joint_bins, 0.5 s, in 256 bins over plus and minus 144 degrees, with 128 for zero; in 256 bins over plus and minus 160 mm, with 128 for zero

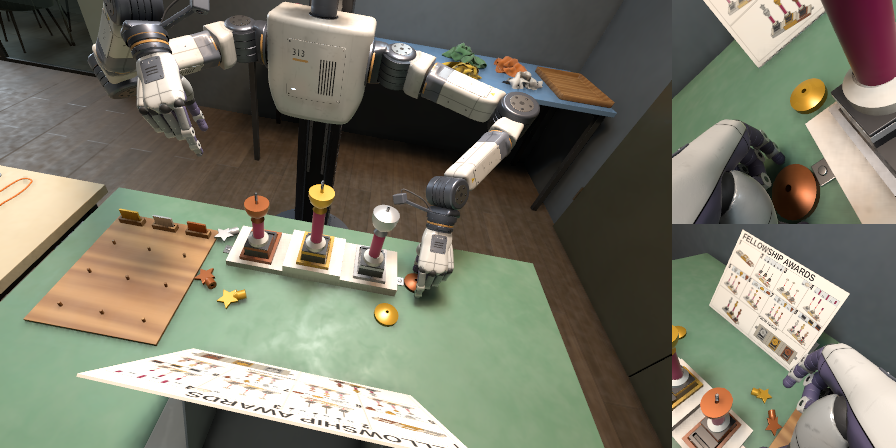R joints 79 40 -45 100 79 -89 41, 567 -130 1092, -13 32 -94, 95 32 -3, 43, tips 15 7 125, 15 87 125, 6 44 74, -10 40 66, -22 39 59. L joints 77 70 -95 105 52 -47 51, 562 357 798, 0 0 -100, -100 0 0, 42, tips 15 -8 124, 15 -86 125, 6 -44 74, -10 -40 65, -21 -39 59. Torso joints 614. Base. Camera 1067 156 1417, -72 -2 -69, -14 98 12

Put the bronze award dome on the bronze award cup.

128 128 128 128 128 128 128 116 128 128 128 128 128 128 128 128 128 128 128 128 128 128 128 128 128 128 128 128 128 128 89 128 124 128 128 132 128 128 129 128 128 128 128 128 127 128 128 128 128 128
